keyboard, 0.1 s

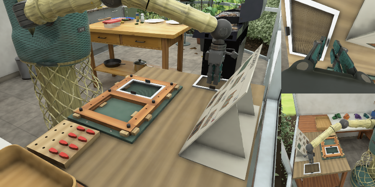R 326 432 902, -2 100 1, -53 0 -85, 26. Base. Camera 493, -3 48 88, 100 5 0

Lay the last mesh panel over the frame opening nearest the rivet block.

-
